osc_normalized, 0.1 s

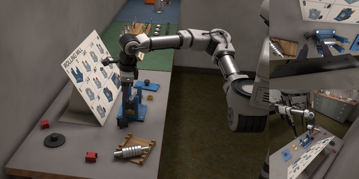R 718 -76 153, 13 -7 -99, 49 -86 13, 44. Base. Camera 227 910 788, 36 -79 -49, -91 -42 1

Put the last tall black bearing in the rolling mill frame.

[0.019, 0.048, -0.042, -0.047, 0.074, 0.065, 0.20, 0.000, 0.000, 0.000]
